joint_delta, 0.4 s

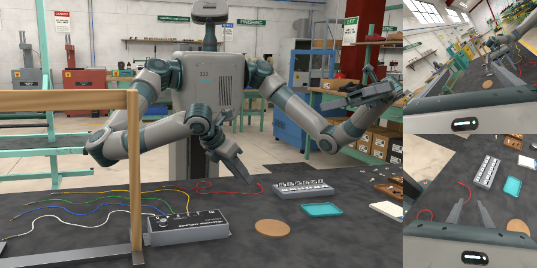R joints 51 37 -45 105 -87 86 -45, 560 -93 70, -12 63 -76, 98 19 0, 40. L joints 46 25 -3 94 -78 79 -64, 681 155 318, 23 -97 -7, -89 -18 -42, 128. Torso joints 638. Camera 1429 -586 439, -90 36 -23, 37 93 2

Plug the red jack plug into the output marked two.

R555421456397560604323500
